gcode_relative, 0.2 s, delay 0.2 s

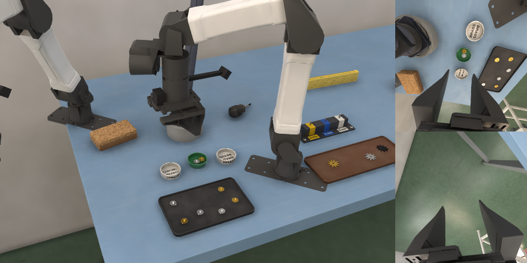R 398 -294 121, 6 2 -100, -7 100 2, 75. L 116 74 117, 0 -2 -100, 67 74 -2, 50. Camera 875 401 694, -75 -31 -58, -38 92 0

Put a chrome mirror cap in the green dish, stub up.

T2 G91 G1 X-0.7 Y1.9 Z0.4 A0.5 B0.2 C0.0 S74.4
